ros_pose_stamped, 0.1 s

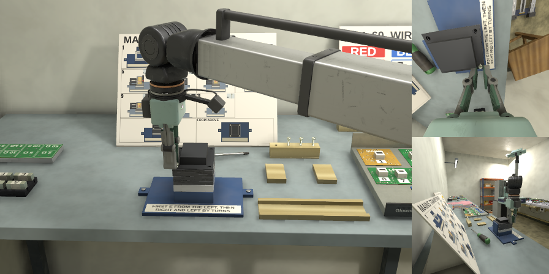R 685 -494 104, 0 0 -100, 9 100 0, 12. Base. Camera 566 285 505, 6 -91 -41, -100 -6 -2
pose: {position: {x: 0.6852, y: -0.4939, z: 0.1038}, orientation: {x: -0.046, y: -0.999, z: -0.002, w: 0.001}}
gripper: {position: 0.0120}
base: {forward: 0.0000, left: 0.0000, turn_left: 0.000}

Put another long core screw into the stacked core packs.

pose: {position: {x: 0.6850, y: -0.4936, z: 0.1040}, orientation: {x: -0.052, y: -0.999, z: -0.001, w: 0.001}}
gripper: {position: 0.0228}
